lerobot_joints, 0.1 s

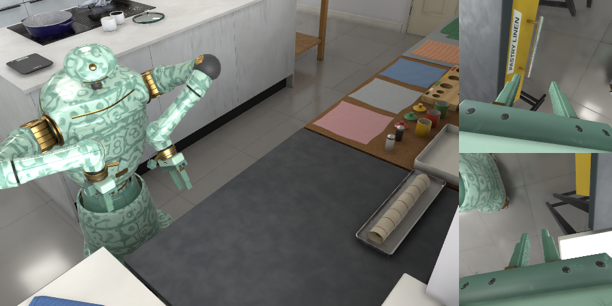R joints 132 52 -105 130 -108 102 -47, 438 -203 867, 0 -1 -100, 100 1 0, 22. L joints 136 14 -126 131 -139 77 13, 482 69 790, 50 1 -87, -87 -1 -50, 53. Torso joints 145. Base. Camera 1394 -562 1734, -58 55 -60, 72 69 -6
{"right_j1.pos": 132.4, "right_j2.pos": 52.2, "right_j3.pos": -104.9, "right_j4.pos": 129.6, "right_j5.pos": -108.4, "right_j6.pos": 101.9, "right_j7.pos": -47.5, "right_grip.pos": 20, "left_j1.pos": 136.5, "left_j2.pos": 13.9, "left_j3.pos": -125.9, "left_j4.pos": 131.2, "left_j5.pos": -139.2, "left_j6.pos": 77.2, "left_j7.pos": 13.0, "left_grip.pos": 48, "t1.pos": 145.1, "forward.pos": 0.0, "left.pos": 0.0, "turn_left.pos": 0.0}

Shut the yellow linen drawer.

{"right_j1.pos": 132.4, "right_j2.pos": 52.2, "right_j3.pos": -104.9, "right_j4.pos": 129.5, "right_j5.pos": -108.4, "right_j6.pos": 101.8, "right_j7.pos": -47.5, "right_grip.pos": 20, "left_j1.pos": 139.6, "left_j2.pos": 16.7, "left_j3.pos": -121.3, "left_j4.pos": 132.0, "left_j5.pos": -128.0, "left_j6.pos": 76.7, "left_j7.pos": 6.8, "left_grip.pos": 51, "t1.pos": 145.2, "forward.pos": 0.1, "left.pos": 0.0, "turn_left.pos": 0.0}
